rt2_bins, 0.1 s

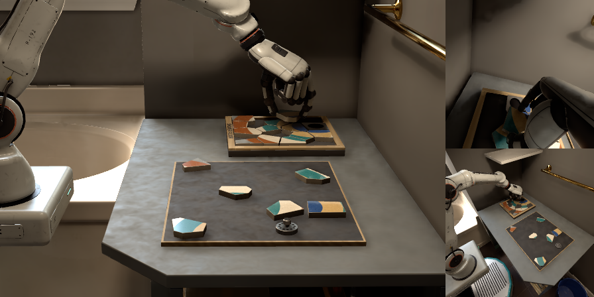R 717 277 71, 7 17 -98, 93 -38 0, 34, tips 21 28 177, 21 104 178, 9 64 89, -14 60 79, -31 60 72. Base. Camera 520 -1418 535, 2 95 -32, 100 -2 0

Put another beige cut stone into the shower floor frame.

0 131 141 127 128 129 143 220 128 128 128 128 128 128 128 128 128 128 128 128 128 128 128 128 128 128
